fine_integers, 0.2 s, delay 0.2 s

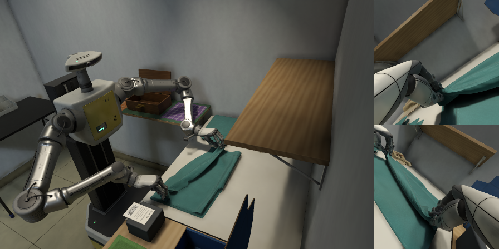R 582 -168 45, 43 16 -89, 83 31 46, 0, tips 17 41 135, 26 54 136, 7 54 135, -11 51 132. L 698 257 57, 68 1 -74, -74 -1 -68, 1, tips 17 -40 135, 26 -55 136, 10 -58 137, -11 -52 132. Base. Camera 1144 -787 904, -45 73 -52, 87 48 -10
58249,-16807,4493,15996,23163,5622,0,1691,4116,13504,2647,5359,13559,712,5442,13507,-1109,5145,13164,69778,25653,5719,-17953,17758,-6930,70,1670,-3974,13484,2646,-5502,13600,1022,-5825,13741,-1104,-5177,13156,0,0,0

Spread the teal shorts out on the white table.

58732,-16509,4750,16020,23149,5544,0,2310,8364,11179,1768,2944,12320,577,4378,12916,-1110,5140,13165,69961,25984,5392,-18056,17820,-6900,0,2270,-8273,11283,1893,-3065,12370,507,-4091,12803,-1105,-5172,13156,-12,11,4
